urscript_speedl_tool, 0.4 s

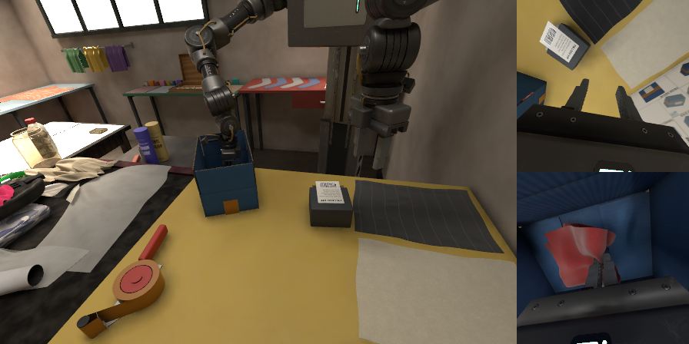R -155 505 777, -12 99 -2, -14 0 99, 5. L 214 273 452, 0 100 -1, 33 -1 -94, 50. Base. Camera 1366, -4 54 84, 100 8 0

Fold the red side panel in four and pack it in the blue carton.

speedl(in_tool([0.007, -0.029, -0.053, 0.00, 0.00, 0.00]), a=5) # right
rq_move(255) # right
speedl(in_tool([0.000, 0.000, 0.000, 0.00, 0.00, 0.00]), a=5) # left
rq_move(139) # left
set_base([0.000, 0.000, 0.000])
